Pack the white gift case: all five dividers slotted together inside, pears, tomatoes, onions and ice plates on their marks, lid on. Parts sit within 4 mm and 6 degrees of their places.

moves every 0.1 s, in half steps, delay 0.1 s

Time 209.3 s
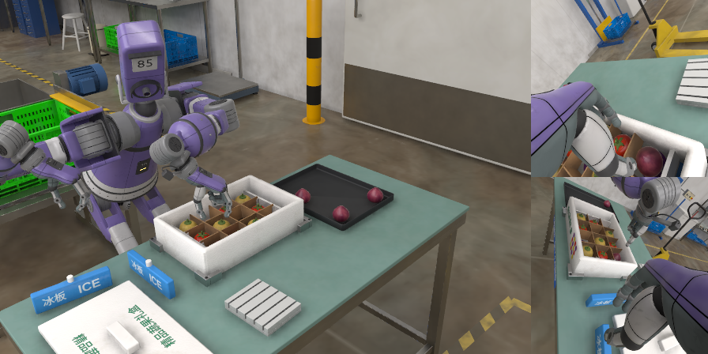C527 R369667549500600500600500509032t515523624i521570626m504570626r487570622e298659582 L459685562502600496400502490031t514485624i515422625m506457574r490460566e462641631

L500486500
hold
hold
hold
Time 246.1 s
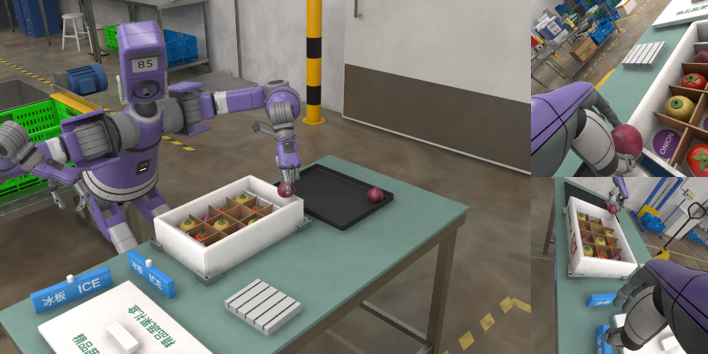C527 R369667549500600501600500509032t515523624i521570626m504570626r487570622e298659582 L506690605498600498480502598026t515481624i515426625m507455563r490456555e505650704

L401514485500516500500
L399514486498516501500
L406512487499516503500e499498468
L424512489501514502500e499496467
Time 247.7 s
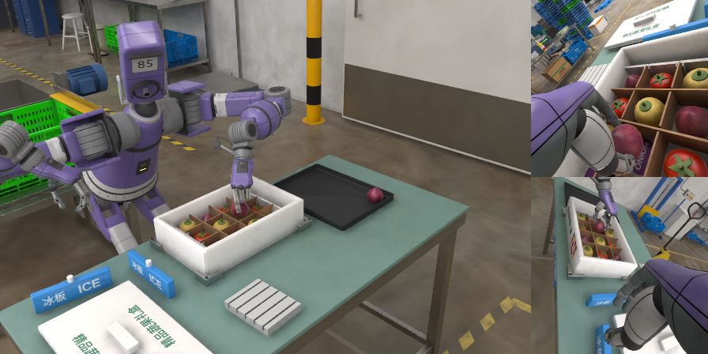C527 R369667549500600501600500509032t515523624i521570626m504570626r487570622e298659582 L473702599497600498498502600026t515481624i515426625m507455563r490456555e505653694

L500540500
L500534500
L500526500
L500520500
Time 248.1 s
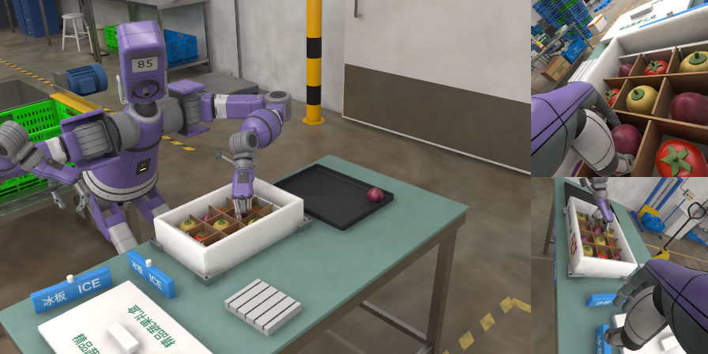C527 R369667549500600501600500509032t515523624i521570626m504570626r487570622e298659582 L473711599497600498498502600026t515481624i515426625m507455563r490456555e506658693

hold
hold
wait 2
Lt500495499i501506499
Lt500501500i500501500
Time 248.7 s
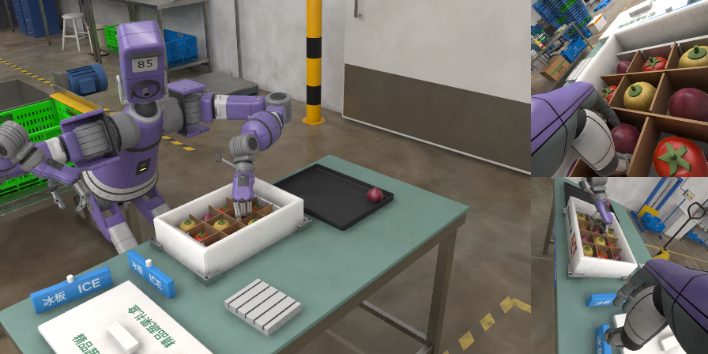C527 R369667549500600501600500509032t515523624i521570626m504570626r487570622e298659582 L473712599497600498498502600025t515480624i515425625m507455563r490456555e506659693

Li500499500
L501498502t500502500i500499500
L501492502t500503500i500498500
L500486500
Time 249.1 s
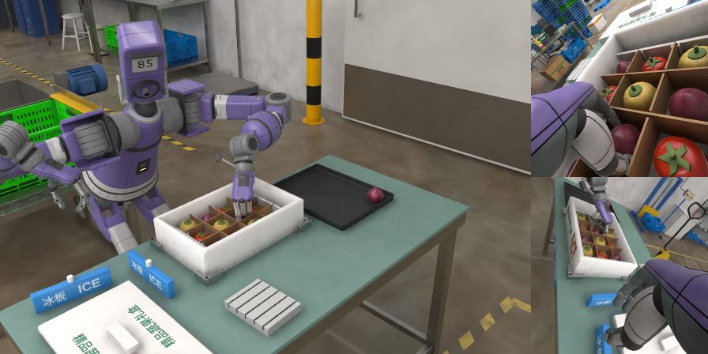C527 R369667549500600501600500509032t515523624i521570626m504570626r487570622e298659582 L473712599497600498499502600027t514481624i515423625m507455563r490456555e506659693

L500474500t501504500
L503458501
L513436506500496500500m500501503r500501503
L527420509500490500500m500501506r500503506e499456522
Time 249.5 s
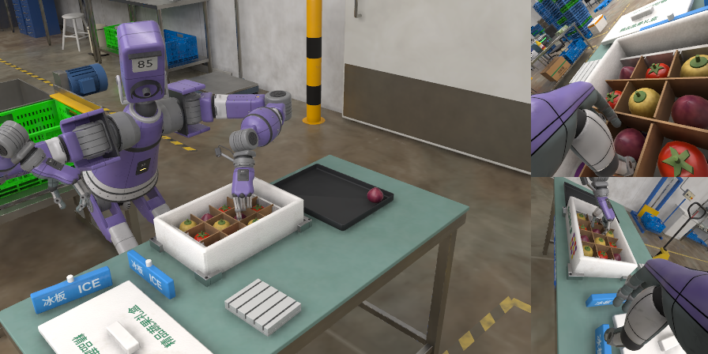C527 R369667549500600501600500509032t515523624i521570626m504570626r487570622e298659582 L473707600497600498498502600031t515484624i515422625m507455563r490456555e506657694

L551422518498482501500m500500506r500503506
L573434527498474501500m500500506r500502506
L589464536501468502500m500500505r500500505
L601484538501462502500m500501504r500500503
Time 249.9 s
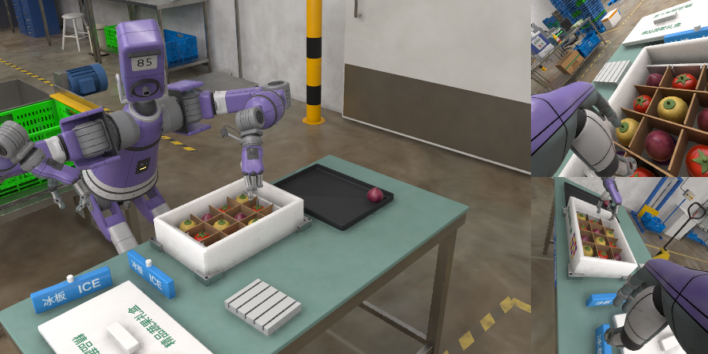C527 R369667549500600501600500509032t515523624i521570626m504570626r487570622e297658582 L481692602497600496489503599031t515485624i515422625m507456569r490460562e505650701

L603502539500462500500
L606512540500462500500r500500501
Re500502500 L605514538498462501500m499500501e495506538
L603514537500462500500e496502531
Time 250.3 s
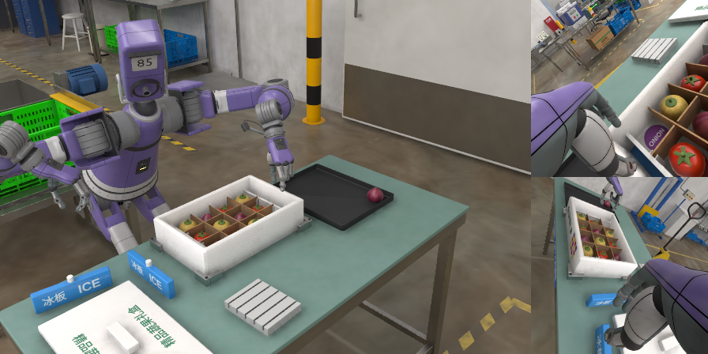C527 R369667549500600501600500509032t515523624i521570626m504570626r487570622e297658582 L506690612497600496459503591031t515485624i515422625m507457573r490460566e504651711

L603512537500462500500e496506523
L601514538500464500500e497506520
L602514540500464500500
L604514541499462498500
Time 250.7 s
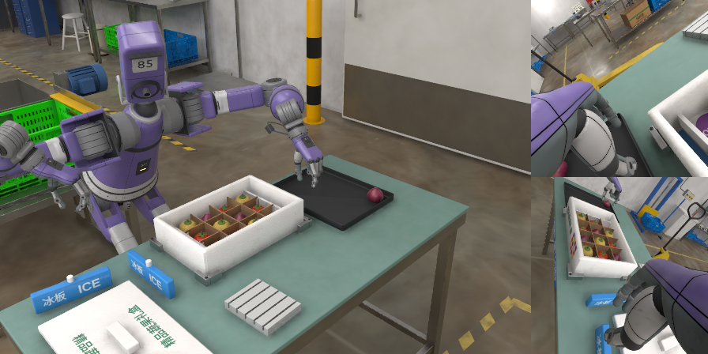C527 R369667549500600500600500509032t515523624i521570626m504570626r487570622e298659582 L528693620497600494435503576031t515485624i515422625m506457574r490460566e503652716

L603514539497462499500
L605514537498462501500
L605514537500462500500
L603514537500462500500e506498475
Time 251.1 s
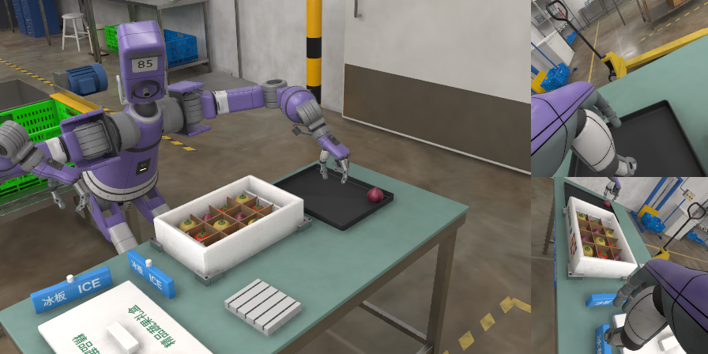C527 R369667549500600500600500509032t515523624i521570626m504570626r487570622e298659582 L551696629498600493416503555031t515485624i515422625m506457574r490460566e504654716

L603512539499462498500e504494471
L598510537499466498500
L584514531500470500500
L568516524500474500500
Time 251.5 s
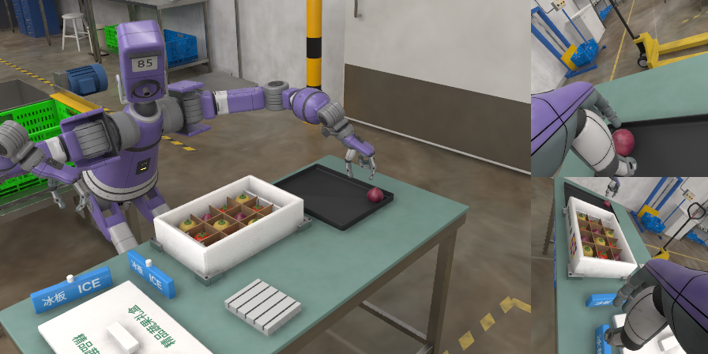C527 R369667549500600500600500509032t515523624i521570626m504570626r487570622e298658582 L573699638500600492405502530031t515485624i515422625m506457574r490460566e505654710

L543520514499484498500
L521524505499492498500
L507518502
L502506499
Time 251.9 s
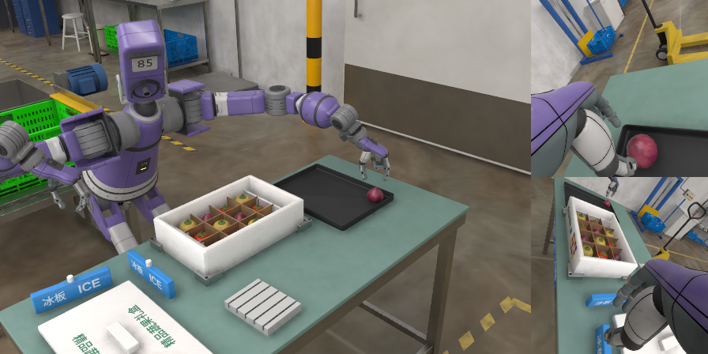C527 R369667549500600500600500509032t515523624i521570626m504570626r487570622e298658582 L583703642500600492401502517031t515485624i515422625m506457574r490460566e506656703

hold
hold
L499500498500492500500t500503500i500496500
L499500496502482499500
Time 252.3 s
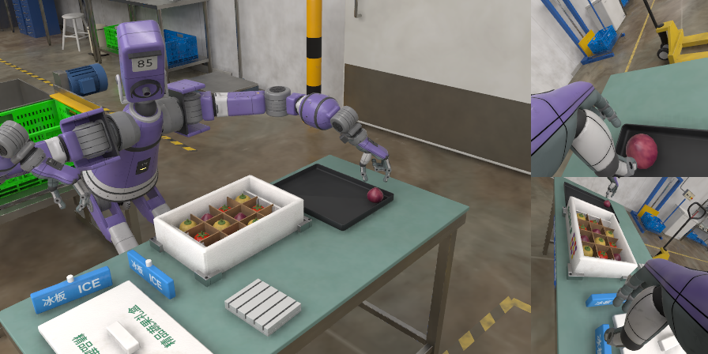C527 R369667549500600500600500509032t515523624i521570626m504570626r487570622e298658582 L584704641501600492401502517031t515485624i515422625m506457574r490460566e506656703

L498500494502474499500
L500500494500468500500
L501500496499464498500
L499500496501464497500
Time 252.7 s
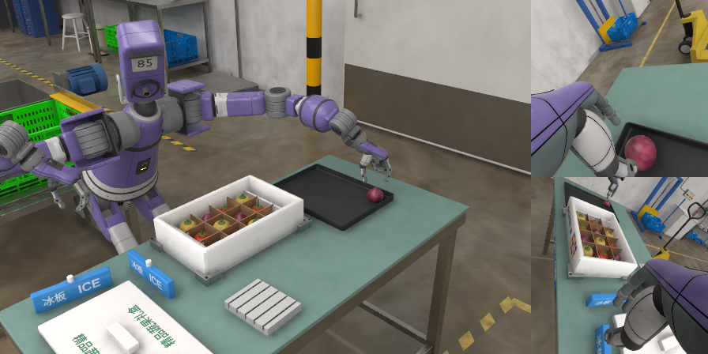C527 R369667549500600500600500509032t515523624i521570626m504570626r487570622e298658582 L584704641503600493400502495035t515488624i515418625m506457574r490460566e506656699

L499500496502464499500
L500500494500462500500
L500510494500464500500e494494453
L499522496502468499500e496504453
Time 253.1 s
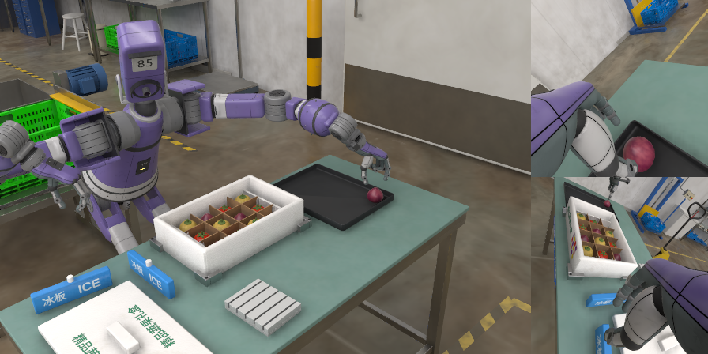C527 R369667549500600500600500509032t515523624i521570626m504570626r487570622e298658582 L583704640505600494405503468035t515488624i515418625m506457574r490460566e505656691

L499540498502476499500e495516462
L499556498500486500500
L501548497500494500500
L500536500
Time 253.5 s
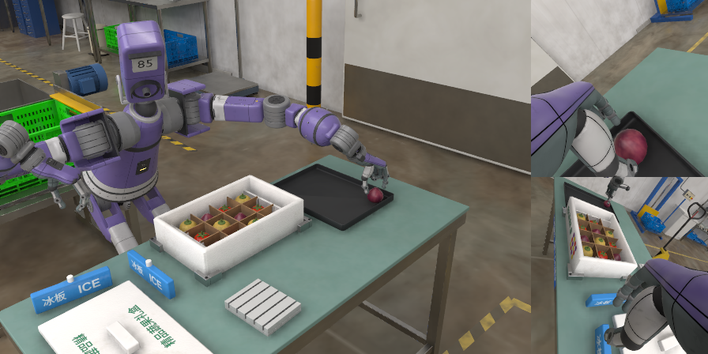C527 R369667549500600500600500509032t515523624i521570626m504570626r487570622e298659582 L583714639506600495411503454036t515488624i515418625m506457574r490460566e504658684

hold
L500504500
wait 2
Lt500494500i500505500
hold
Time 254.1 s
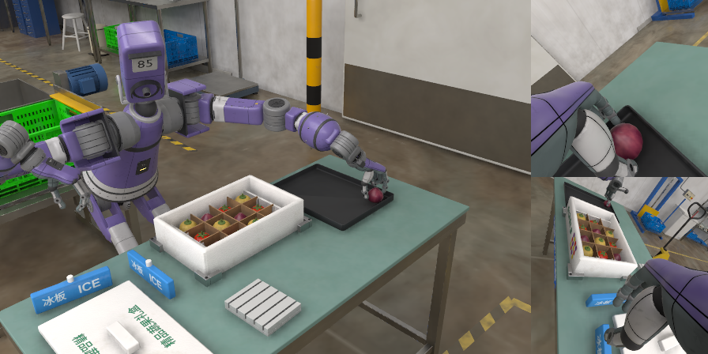C527 R369667549500600500600500509032t515523624i521570626m504570626r487570622e298659582 L583717639506600496412503453036t515488624i515418625m506457574r490460566e504661682

Li500505500
Lt500500501i500501500
Lt501496500i501505500m500500499r500500499
Lt501491499i501509499m501500497r500500497
Lt501488498i501512498
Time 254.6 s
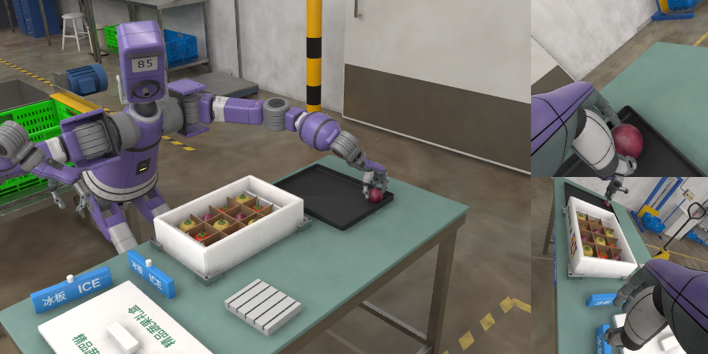C527 R369667549500600501600500509032t515523624i521570626m504570626r487570622e298659582 L583717639506600496412503453030t515484625i515422626m506457574r490460566e504661682

Lm500500497r500500497
Lt501488498i501512498m500500497r500500497
Lm500500497r500500497
Lm500500497r500500497
Lt500488498m500500497r500499497
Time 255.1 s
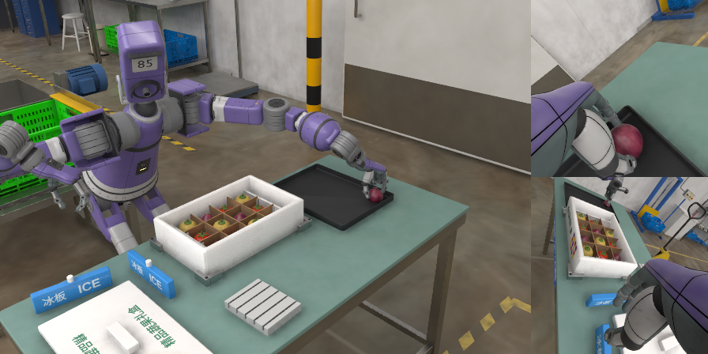C527 R369667549500600501600500509032t515523624i521570626m504570626r487570622e298659582 L583717639506600496412503453028t515482624i515423625m506457569r490460561e504661682

L500498500
L500490500m500500497r500499498
L500480500
L497468499t501488498m500499498r500499498
